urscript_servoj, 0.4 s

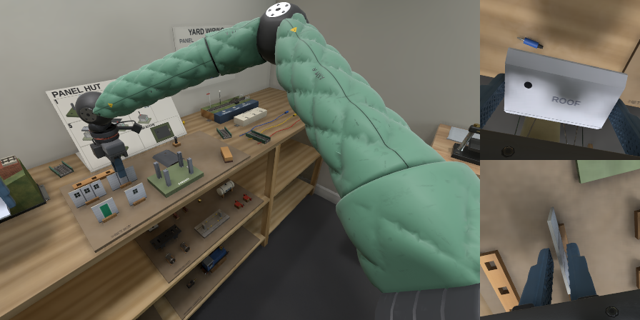R joints 114 19 -119 94 -68 68 137, 795 26 65, -1 1 -100, -95 -30 0, 16. L joints 100 60 -88 119 -71 99 -101, 628 274 160, -16 -5 -98, 31 -95 0, 105. Torso joints 505. Camera 140 -40 482, 72 -41 -56, -49 -87 1
servoj([1.9866, 0.3340, -2.0847, 1.6429, -1.1797, 1.1923, 2.3957]) # right
rq_move(217) # right
servoj([1.7376, 1.0431, -1.5301, 2.0738, -1.2451, 1.7237, -1.7654]) # left
rq_move(11) # left
set_torso([0.505])

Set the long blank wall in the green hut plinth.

rq_move(254) # right
rq_move(34) # left
